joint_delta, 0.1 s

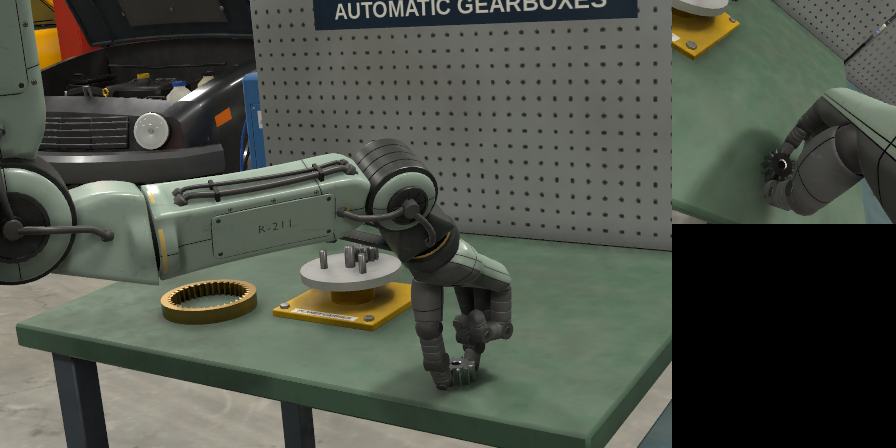R joints 36 -8 100 20 -61 -35, 464 -181 20, -1 0 -100, 100 -9 -1, 21, tips 19 28 148, 20 84 150, 8 52 89, -13 48 79. Torso joints 788. Base. Camera -439 -682 456, 79 57 -25, 56 -82 -8

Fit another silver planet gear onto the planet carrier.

R500500500500500500484t501509498i501490498m500500496r500500497 B500500500
